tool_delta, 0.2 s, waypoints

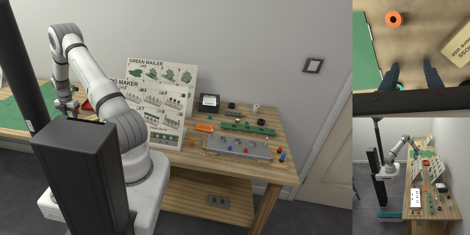R -549 718 989, 1 100 -1, 98 -1 -20, 44. Base. Camera 734, 2 57 82, 100 -3 0

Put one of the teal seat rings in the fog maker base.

R500500497 B500500500
